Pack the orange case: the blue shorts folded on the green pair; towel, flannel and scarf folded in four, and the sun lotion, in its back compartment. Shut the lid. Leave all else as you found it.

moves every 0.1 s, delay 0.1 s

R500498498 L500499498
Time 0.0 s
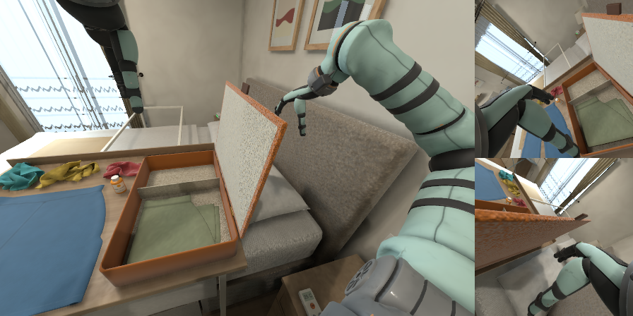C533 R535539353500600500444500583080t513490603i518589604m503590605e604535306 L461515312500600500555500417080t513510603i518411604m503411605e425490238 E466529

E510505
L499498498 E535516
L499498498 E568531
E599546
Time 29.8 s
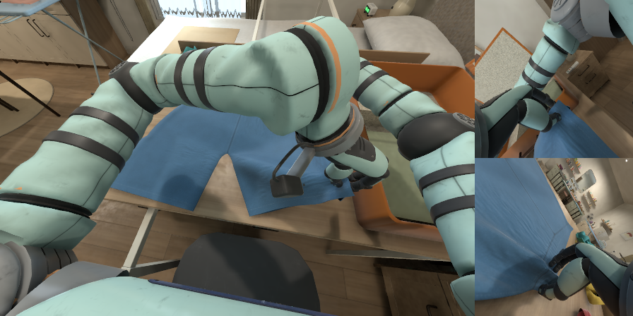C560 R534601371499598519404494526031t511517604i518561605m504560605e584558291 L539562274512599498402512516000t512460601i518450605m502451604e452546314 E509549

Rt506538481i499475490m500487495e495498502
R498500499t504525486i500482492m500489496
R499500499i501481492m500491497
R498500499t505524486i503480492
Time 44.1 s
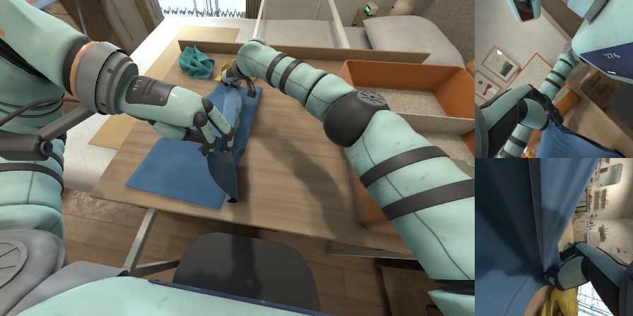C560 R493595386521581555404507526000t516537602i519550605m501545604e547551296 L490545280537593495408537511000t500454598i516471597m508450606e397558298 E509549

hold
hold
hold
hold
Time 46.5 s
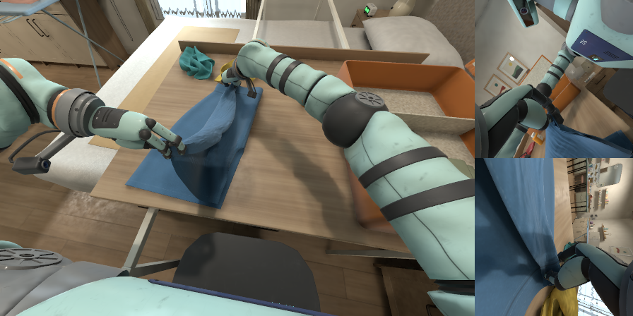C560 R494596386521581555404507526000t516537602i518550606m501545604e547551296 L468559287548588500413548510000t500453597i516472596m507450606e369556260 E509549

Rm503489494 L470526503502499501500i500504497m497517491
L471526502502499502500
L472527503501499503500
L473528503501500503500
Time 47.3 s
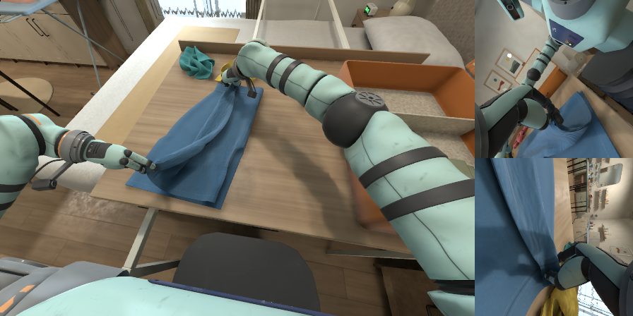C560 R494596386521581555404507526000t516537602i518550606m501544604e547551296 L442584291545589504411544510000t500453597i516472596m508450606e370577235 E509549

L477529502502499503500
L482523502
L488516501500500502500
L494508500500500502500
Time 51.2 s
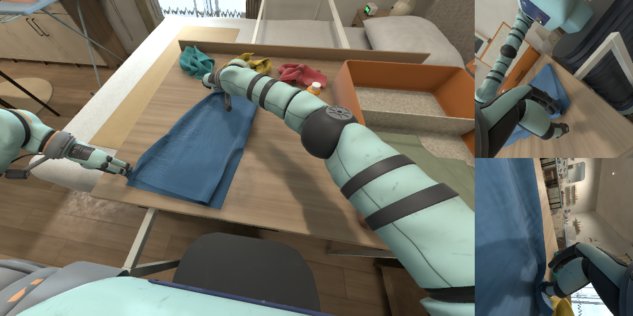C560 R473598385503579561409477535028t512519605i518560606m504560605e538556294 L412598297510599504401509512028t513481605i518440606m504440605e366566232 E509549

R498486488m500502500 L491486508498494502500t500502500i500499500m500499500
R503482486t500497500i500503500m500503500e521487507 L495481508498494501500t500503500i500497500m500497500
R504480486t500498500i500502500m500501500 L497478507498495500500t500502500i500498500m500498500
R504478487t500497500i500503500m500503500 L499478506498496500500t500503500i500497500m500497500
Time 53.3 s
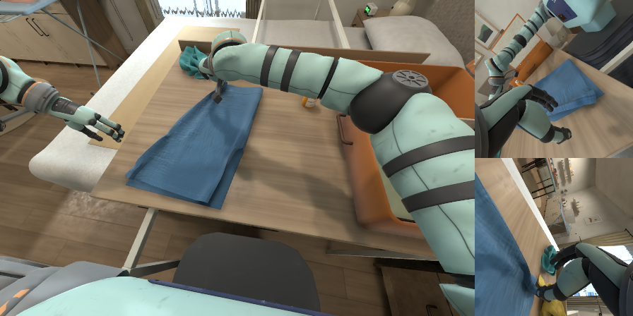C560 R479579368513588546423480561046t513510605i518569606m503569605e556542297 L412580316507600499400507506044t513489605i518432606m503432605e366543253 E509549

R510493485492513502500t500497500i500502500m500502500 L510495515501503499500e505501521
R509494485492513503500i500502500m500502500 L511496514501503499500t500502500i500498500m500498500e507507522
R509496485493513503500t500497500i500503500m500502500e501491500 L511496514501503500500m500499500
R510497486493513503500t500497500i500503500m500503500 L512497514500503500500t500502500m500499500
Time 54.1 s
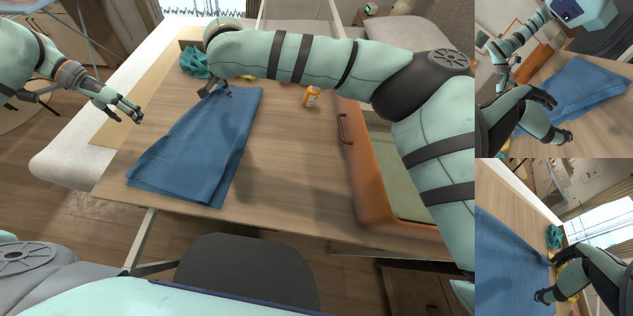C560 R487576355517596522456488589057t512505605i518574606m503574605e561536297 L422579330508600498402509516051t512492605i518429606m503429605e373550271 E509549

R510502485497514504500 L515500511500503499500m500499500
R510501485497515504500t500498500i499503500m500502500 L516500511501503500500i500499500m500498500
R511501484497515505500m500502500 L517501510501503500500
R511503484497514505500t500497500i500503500m500503500 L517501510500503500500t500502500i500498500
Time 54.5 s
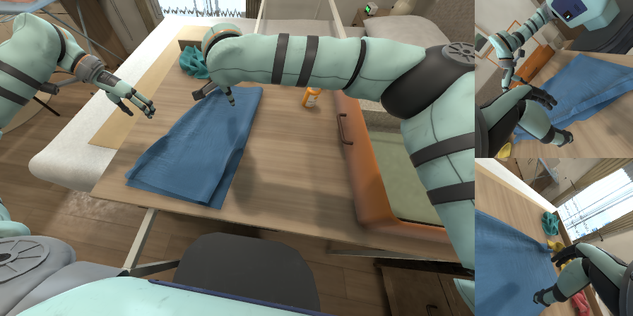C560 R491577350515598515474489596060t512503605i518576606m503576605e562535297 L428579335509600498402509520053t512494605i518428606m503428605e376553277 E509549

R510504485496514504500 L517502510500503500500m500499500
R509504485496514504500t500497500i500502500m500502500 L517502509501503500500i500498500m500499500
R508504485497514504500 L517502509501503499500m500499500
R507505485497515504500t500498500i500502500m500502500 L516503508t500502500i500498500m500498500
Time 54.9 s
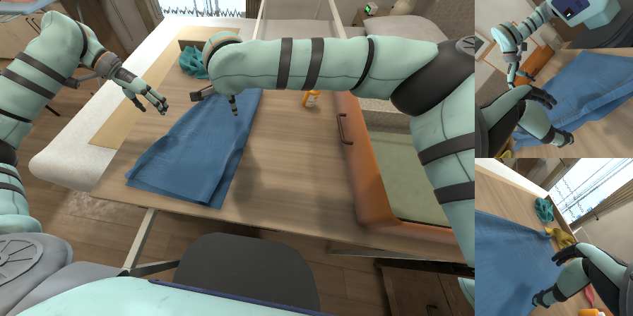C560 R495580342510599507499493600067t512499605i518579606m503579605e564532296 L436581340509600497404510525057t512495605i518426606m503426605e383557286 E509549

R507506485497515505500m500502500 L515504507500502500500
R506508485497514505500 L515504507500503500500
R505512486498514504500 L515509506501503500500
R504516486499514503500 L514513505501503500500
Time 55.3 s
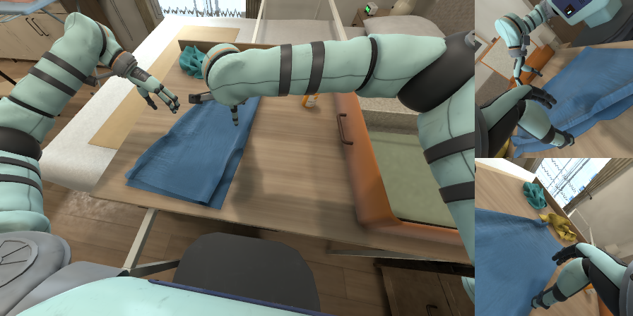C560 R497583337504600502519497598070t512498605i518581606m503580605e564531296 L442583344510599496405510529060t512497605i518424606m503424605e388559290 E509549

R502516488499511503500 L511513504500503500500
R501512492499508502500 L508510502500502500500
R501506495
L502500499
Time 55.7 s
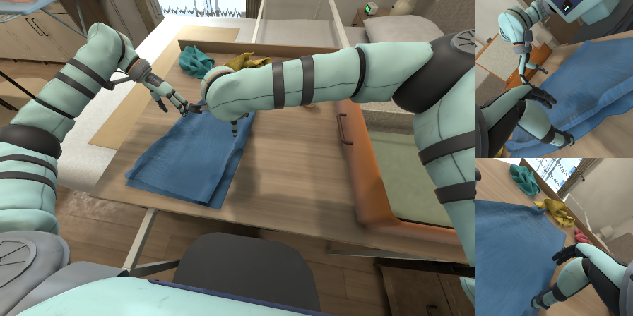C560 R498591332500600500536500593070t512498605i518581606m503581605e562532296 L447590346510599496406510533060t512497605i518424606m503424605e392563293 E509549

hold
hold
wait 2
R502499499
hold
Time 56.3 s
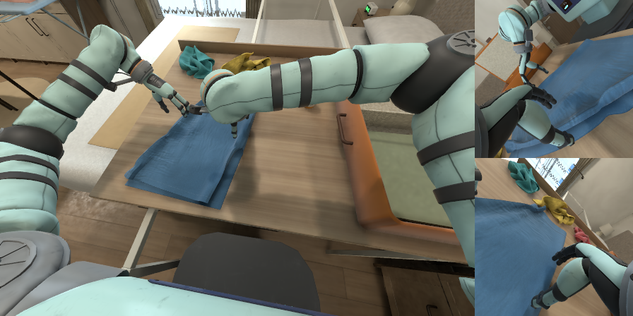C560 R498591332500600500536500593070t512498605i518581606m503581605e562532296 L447590346510599496406510533060t512497605i518424606m503424605e392563293 E509549

hold
R501498499
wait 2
R501501499 L502503498
R501504499 L503507497
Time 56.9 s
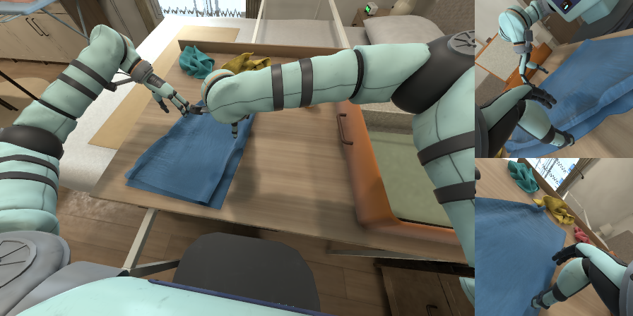C560 R498591332500600500536500593070t512498605i518581606m503581605e562532296 L447590346510599496406510533060t512497605i518424606m503424605e392563293 E509549

R500506499 L504508497
R500507499 L504509497
R501507498 L503509497
R501508498 L503509498
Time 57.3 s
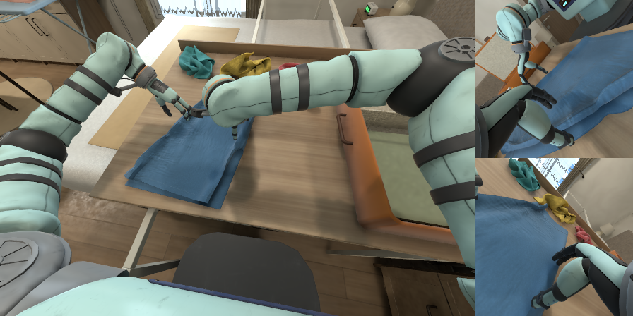C560 R498594332500600500536500593070t512498605i518581606m503581605e562534297 L448594345510599496406510533060t512497605i518424606m503424605e392565293 E509549

R500508498 L503509498
R500508499 L502509498
R501509499t501503500i500499500m500499500 L502509498
R501509499t501508501i500496501m500497500 L502508499
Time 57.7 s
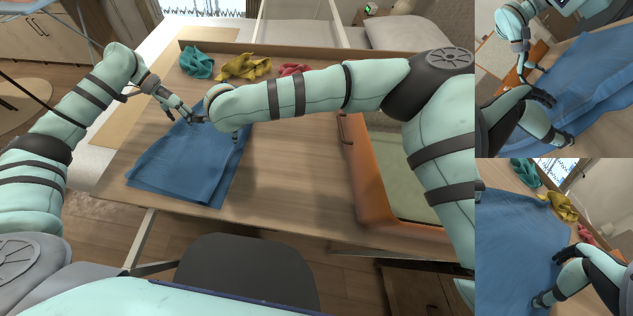C560 R498598332500600500536500593070t512498605i518581606m503581605e561536297 L449599345510599496406510533060t512497605i518424606m503424605e393568292 E509549

Rt501512501i500492501m500495500 L501504499
Rt500508500i500494500 L501503499t500496500i500502500m500502500
Rt500503500i500498500m500498500 Lt501489500i499507500m500504500
R501501500t500500499m500498500 Lt501483500i499511500m500506500
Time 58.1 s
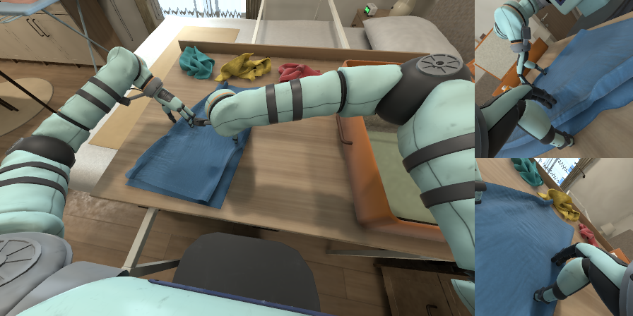C560 R498601333500600500536500593057t513507605i518575606m504577605e561538298 L449601346509600497406510533059t512497605i518425606m503425605e393569293 E509549

Ri500500499m500498500 Lt501485500i500508500m500505500
Rt500499499 Lt501489500m500504500
Rm500497501 Lt501492499m500504499
Rt500501500i500498500m500496500 Lt500494499m500504499
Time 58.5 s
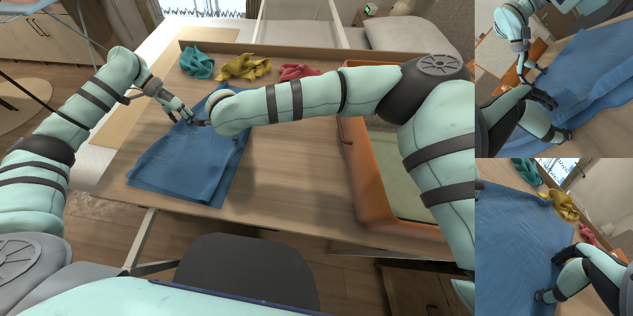C560 R498601333500600500536500593058t513505604i518575605m504576605e561538298 L449601346509600497406509533044t513490605i518434606m503431605e394569293 E509549

Lt500496499m500504500
Lt500497500i500501500
hold
Rt500500501i500499500m500499501 Lt500499500i500500499m500499500
Rt500499500i500501500 L502502498
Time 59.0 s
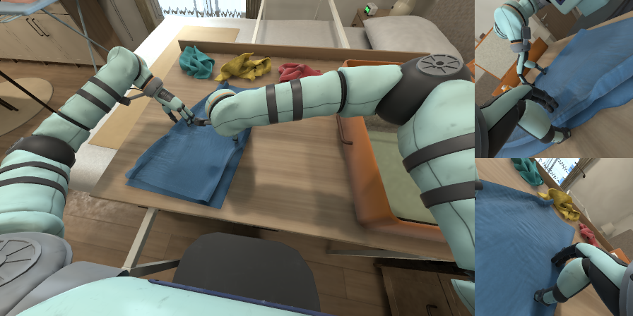C560 R498601333500600500536500593056t513505604i518574605m504575605e561538297 L449601345509600497406510533040t513488604i518435606m503435605e393569293 E509549

Rt500498500m500501501 Lt500504500i500495500m500494500
L502502499t500504500i500494500
Ri500501500 Lt500504500m500495500
Rt500498500m499501500 L501502499t500504500i500498500
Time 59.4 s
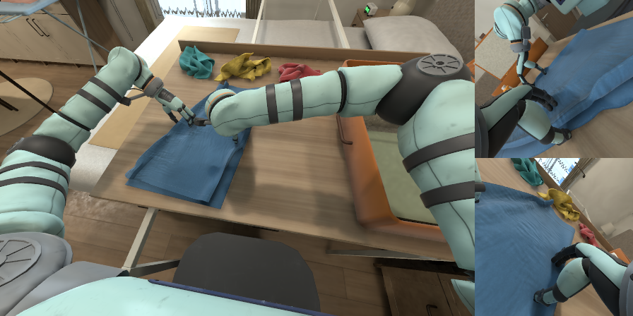C560 R498601333500600500536500593058t513504605i518575605m504575605e561538298 L449601345509600497406510533047t513490604i518430605m503430605e393569293 E509549

Lm500499500
Rt500500499i500499500m499499500 Lt500501501i500502500m500501500
Rt500505500i500496500m500498500 Lt500500501i500501500m500500501
Rt501513500i500491500m500495500 L501502499t500494500i500503500m500501500
Rt501522498i500485499m500491499 L502502499t501487499i500507500m500503500
Rt501521497i500486499m500491499 Lt501480497i500512499m500506499
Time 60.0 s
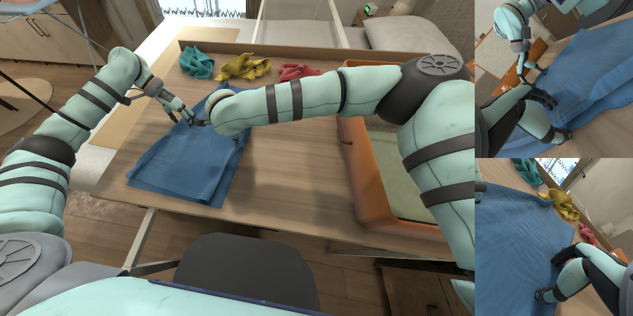C560 R498601333500600500536500593043t513513605i518568605m504571605e561538298 L450601345509600497406509532044t513488604i518433605m503430605e394569293 E509549

Rt501516497i500488498m500490499 L502502498t501478496i500512498m500507499
Rt500508499i500493499m500492500 Li500510498m500507499
Rt500501500i500497500m500495500 L501500498t500495499i500506499m500505500
Rt499495501i500502501m500499501 Lt500500501i500503500m500504500
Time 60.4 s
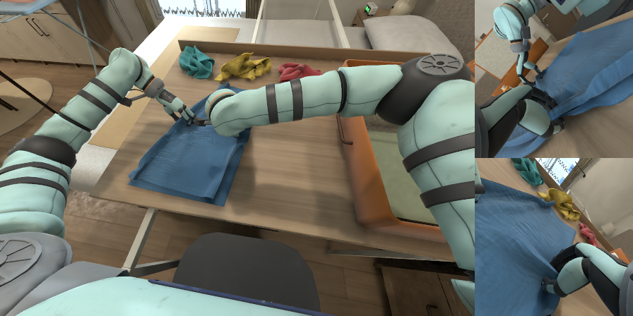C560 R498601333500600500536500593022t514525603i518558604m504563604e561538297 L450601345510599496406510532016t514470601i518443604m504438604e394570292 E509549

Rt499490502i500506501m500502501 L501500499t499503502i500500501
Rt499492502i500503501m500499501 L502500499t499510503i500497502m500500501
Rt499494501i500503501 Lt499510502m500501501
Rt500499500i500500501 Lt499506501i500498501m500500501
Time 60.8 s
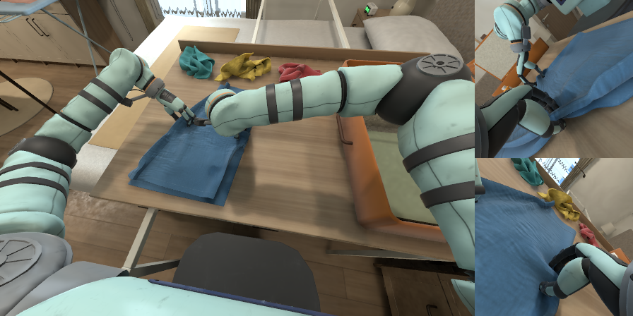C560 R498601333500600500536500593031t513518604i518561605m504563605e561538297 L451601345510599496406511532021t513475604i518443605m503439605e394570292 E509549

R501501499t500502500i500499500 L502501499t500501500i500499500m500499500
Rt501511498i500494498m500497499 Lt500494499i500504499m500501500
Rt501518495i500489497m500494498 L502501498t501486497i500508498m500504499
Rt502520494i500488497m500493498 Lt502481494i500512497m500506499
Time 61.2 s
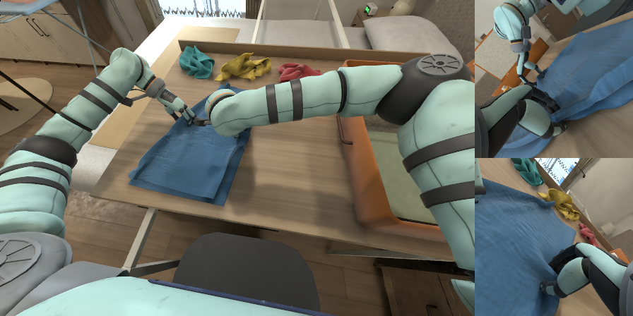C560 R498601333500600500536500593020t513526603i518556604m504561604e561538297 L451601345510599496406511533016t513472603i518445605m504441604e394570293 E509549

Ri500491498m500494499 L501501499m500505499
Ri499491498m500495500 L501501499t501488495i499510497m500504499
Rt501511497 L502501498t501489496m500504499
Ri499490497m500495499
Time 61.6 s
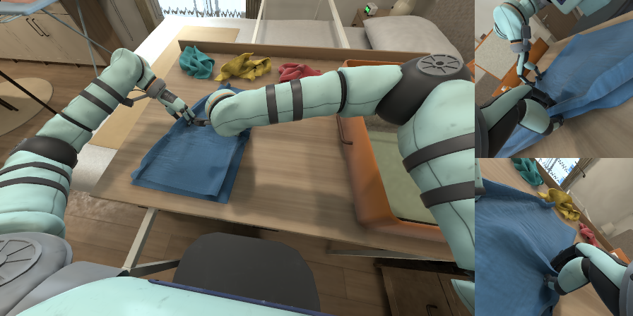C560 R498601333500600500536500593009t514533601i517553604m504557604e561538297 L451601345510599496406511532007t514466602i518449604m504445604e394570293 E509549

Rt501509497i500491497m500495499 L502501499i500509497
Rt501510497i500490497m500494499 Lt501488495i500510497m500503499
L502501499
Lt501487495
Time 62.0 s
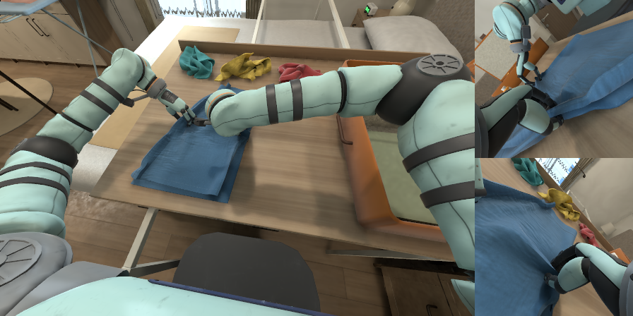C560 R498601333500600500536500593007t514534602i517552604m504556604e561538297 L452601345510599497406510533006t513467602i518450604m503446603e394570293 E509549

Rt501511496i500490497m500494499 Lt502487495m500503500
Ri500489497 L501501499
Li499510497
Rt501512495i499489496m500494498 Lt502487495m500503499
Ri499489496m500494498
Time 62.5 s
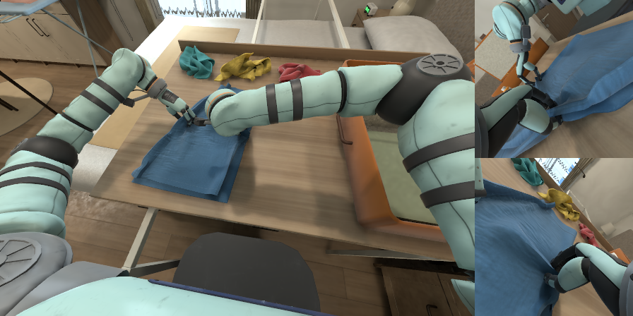C560 R498601333500600500536500593006t514534602i518552605m503554605e561538298 L452601344510599496406511533003t512465602i517451604m503448604e394570293 E509549

Lt503487495i500510496m500503499
hold
R501496499 L500496499
R501489499 L500490499m500503499
R501481499t501513495i499488496 L499481499500499500500t502486494
R502475498 L499474498
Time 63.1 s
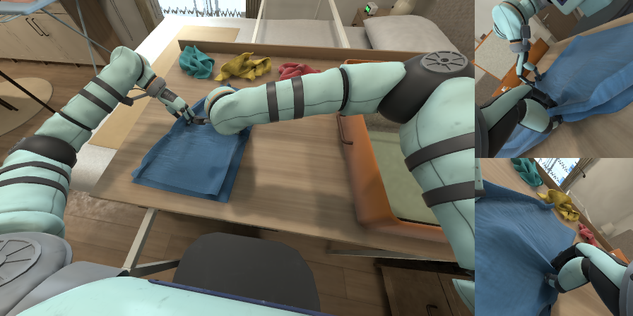C560 R498598332500600500536500593004t514535602i518551605m503552604e562535297 L452599344510599496406510532002t513465602i518451604m503448604e393568292 E509549

R502473498m500496499 L500471498500499500500
R502472498t501513495m500495499 L499472499
R501472499 L499472499500499500500i499511496
R501473499i500487495 L499472499500498500500
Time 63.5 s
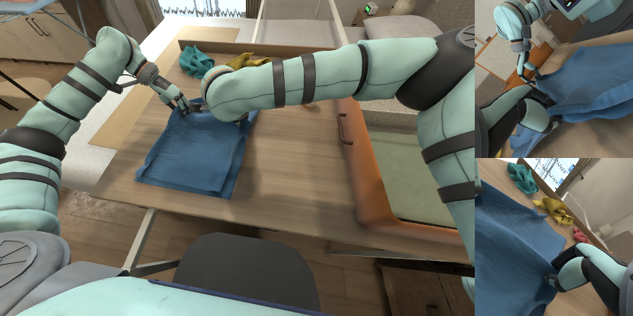C560 R499586332500600500536500593004t514535602i517551605m503552605e563527296 L451587344510599496405511531002t512465602i518451604m503448604e392561294 E509549

R501478499t501514494m500495498 L499477499
R501483499 L499483499m500504499
R502490499 L500491499
L501496499
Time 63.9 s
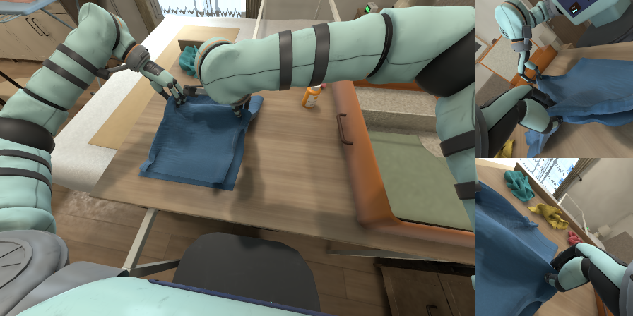C560 R499579332500600500536500593004t514535602i517551605m503552605e563523295 L451579344510599497405511529002t512465602i518451604m503448604e392558294 E509549

L501498499
hold
hold
hold
R502490497 L501489498501499500500
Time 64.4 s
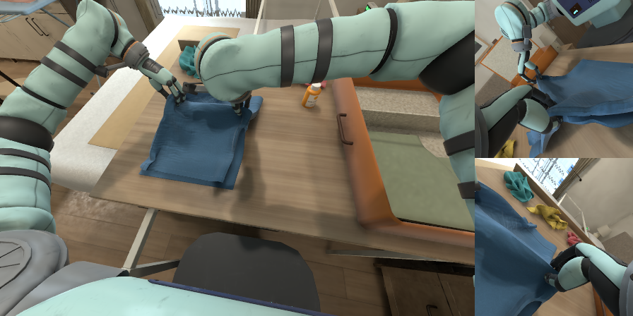C560 R499578332500600500536500593004t514535602i517551605m503552605e563523294 L451579344510599497405511529002t512465602i518451604m503449604e392557294 E509549

R503480497e503494498 L502479497502498500500
R504470496500499500500 L503470495502497500500
R505463496 L504463494502496499500
R506461495500499500500 L505460493503496499500
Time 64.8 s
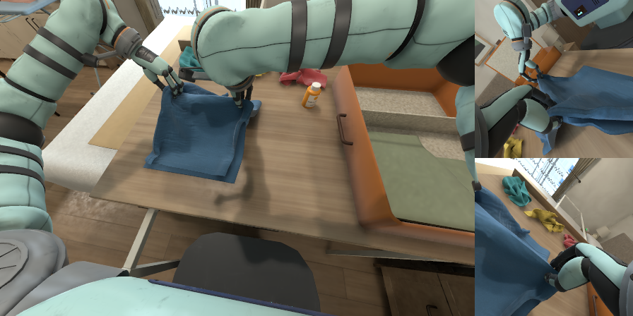C560 R500569331500600500535500594004t514535602i517551605m503552605e564519293 L452569343510599499404510526002t512465602i518451604m503449604e391553294 E509549

R507461495500498500500 L506460493503496499500
R507462495500498500500 L506460493503496499500
R508461495500498500500 L507460492503496500500
R509461494500498500500e506486492 L508461491503496500500
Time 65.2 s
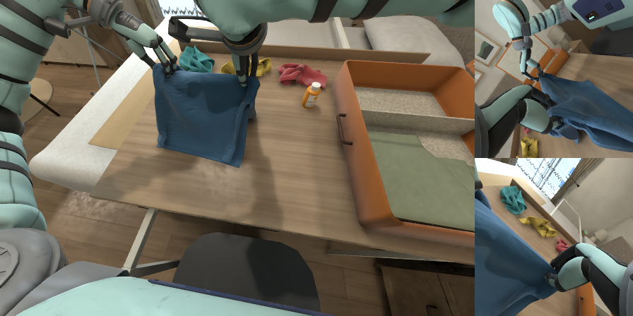C560 R503550330500600500532500595004t514535602i517551605m503552605e568507288 L454550341511599505403510520002t512465602i518451604m503449604e390543294 E509549

R510462494500498500500e507488492 L508461490503495499500
R511462494500498500500e507487491 L509461489504495499500
R510461494500497500500 L509461489504495499500
R510462494 L509461490
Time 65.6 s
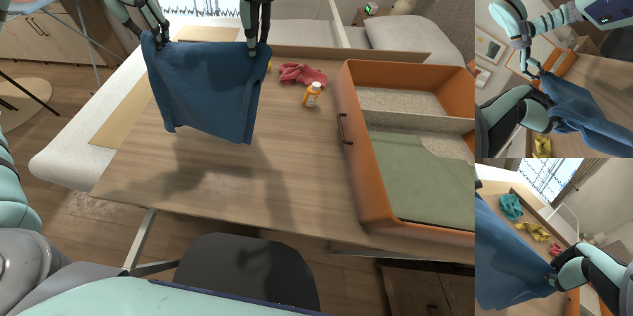C560 R506536328500600500529500596004t514535602i517551605m503552605e571502284 L457536337512599511402510514002t512465602i518451604m503448604e390537294 E509549

R510462494 L508461491501499500500
R509461495 L507461493501499500500
R508463495 L507463493
R507470496 L506470494e517489510
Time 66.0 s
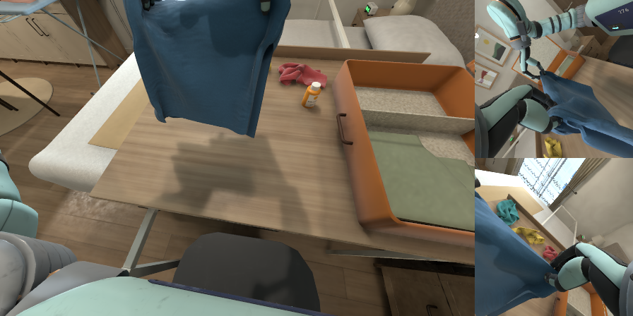C560 R509520326500600499528501596004t514535602i517551605m503552605e572494279 L460520335512598513401510512002t512465602i518451604m503448604e394527295 E509549

R505478497e498496497 L504478495e521504517
R503489498 L502488498e517508514
R502497499
hold
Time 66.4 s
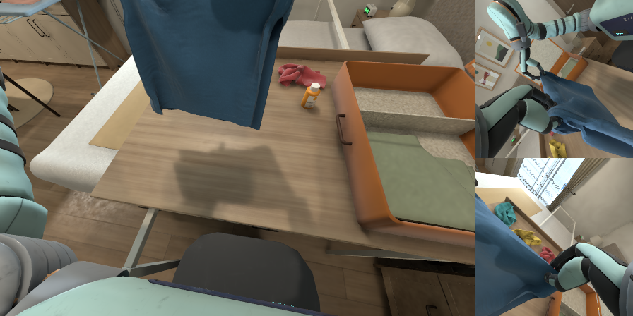C560 R511513326500600499528501596004t514535602i517551605m503552605e571492277 L462513334512598513401511512002t512465602i518451604m503448604e401527301 E509549

hold
hold
hold
hold
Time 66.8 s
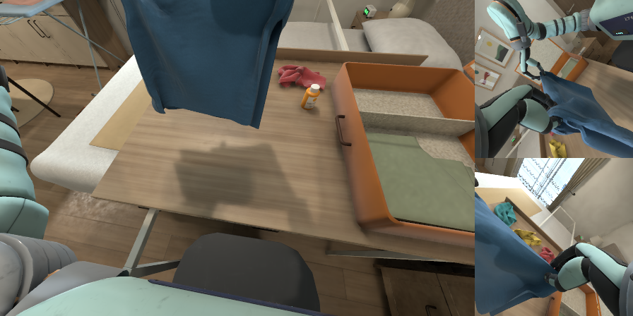C560 R511514326500600499528500596004t514535602i517551605m503552605e571492277 L462514334512598513401511512002t512465602i518451604m503448604e401527301 E509549

hold
hold
hold
hold
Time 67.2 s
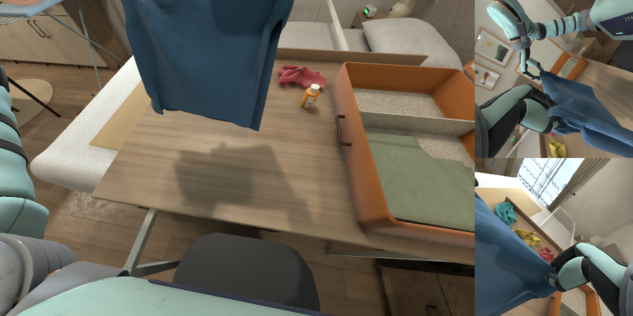C560 R511514326500600499528501596004t514535602i517551605m503552605e571492277 L462514334512598513401511512002t512465602i518451604m503448604e401527301 E509549

hold
hold
hold
hold
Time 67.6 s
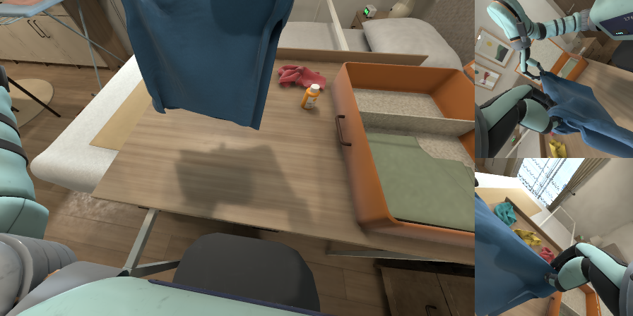C560 R511514326500600499528501596004t514535602i517551605m503552605e571492277 L462514334512598513401511512002t512465602i518451604m503448604e401527301 E509549

hold
hold
hold
hold
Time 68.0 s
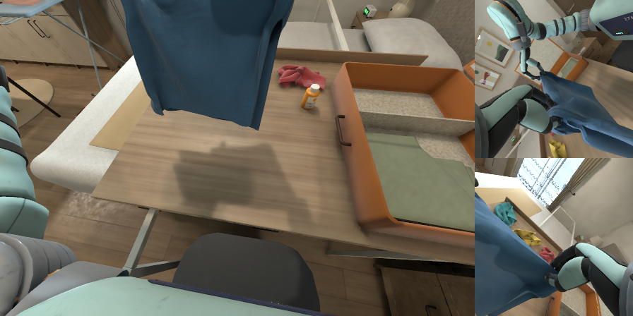C560 R511514326500600499528501596004t514535602i517551605m503552605e571492277 L462514334512598513401511512002t512465602i518451604m503448604e401527301 E509549

hold
hold
hold
hold
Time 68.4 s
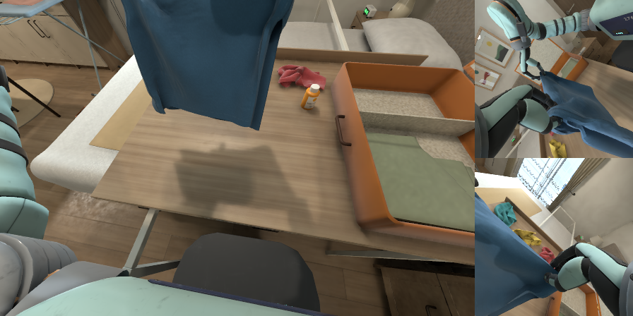C560 R511514326500600499528501596004t514535602i517551605m503552605e571492277 L462514334512598513401511512002t512465602i518451604m503448604e401527301 E509549

hold
hold
hold
hold
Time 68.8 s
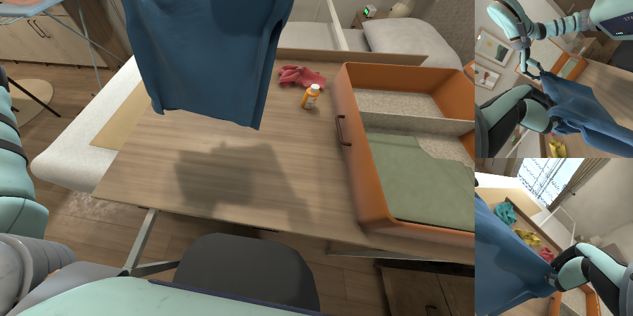C560 R511514326500600499528501596004t514535602i517551605m503552605e571492277 L462514334512598513401511512002t512465602i518451604m503448604e401527301 E509549

hold
hold
hold
hold
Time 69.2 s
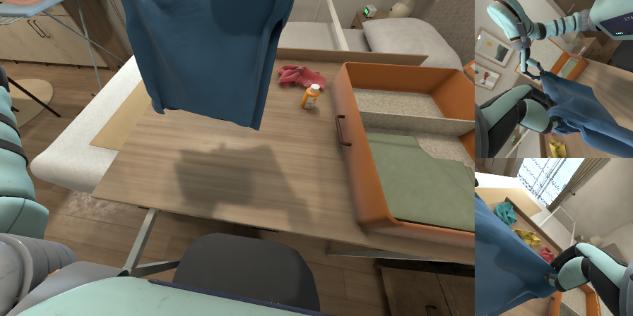C560 R511514326500600499528501596004t514535602i517551605m503552605e571492277 L462514334512598513401511512002t512465602i518451604m503448604e401527301 E509549

hold
hold
hold
hold
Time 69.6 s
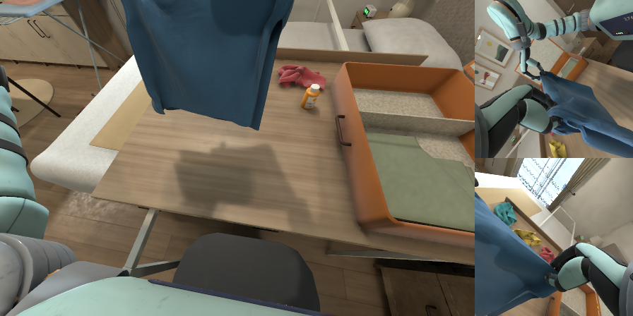C560 R511514326500600499528501596004t514535602i517551605m503552605e571492277 L462514334512598513401511512002t512465602i518451604m503448604e401527301 E509549

hold
hold
B500499498
B499497489
B498492474
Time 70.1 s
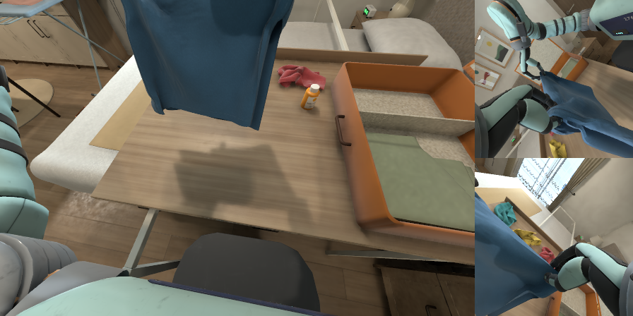C560 R511514326500600499528500596004t514535602i517551605m503552605e572492276 L462514334512598513401511512002t512465602i518451604m503448604e403527302 E509549

B497487458
B496483446
B495480437
B494479433
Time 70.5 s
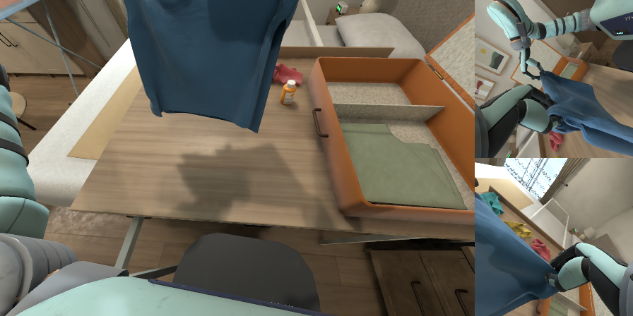C560 R512514326500600499528500596004t514535602i517551605m503552605e573492276 L462514334512598513401511512002t512465602i518451604m503448604e403527301 E509549

B494479432
B494481437
B495484446
B497487458
